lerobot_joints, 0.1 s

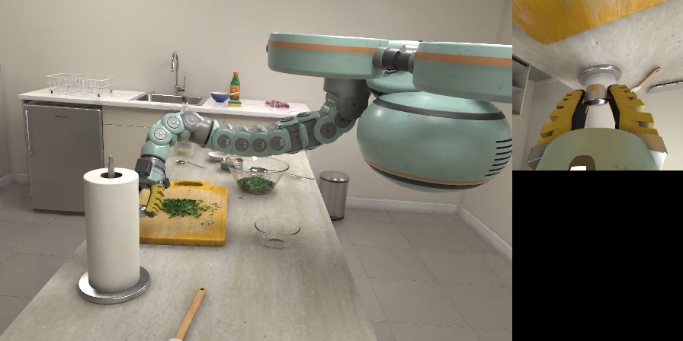R joints -53 24 -1 9 39 -31 -66, 418 523 108, -42 51 -75, -78 -63 0, 29. Torso joints 641. Camera -409 993 504, 67 -68 -29, -70 -71 7
{"j1.pos": -53.2, "j2.pos": 24.3, "j3.pos": -1.1, "j4.pos": 8.6, "j5.pos": 39.0, "j6.pos": -31.0, "j7.pos": -66.2, "grip.pos": 34, "t1.pos": 641.3}

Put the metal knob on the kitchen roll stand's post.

{"j1.pos": -54.3, "j2.pos": 24.4, "j3.pos": -0.3, "j4.pos": 8.5, "j5.pos": 39.5, "j6.pos": -30.9, "j7.pos": -66.8, "grip.pos": 3, "t1.pos": 667.4}
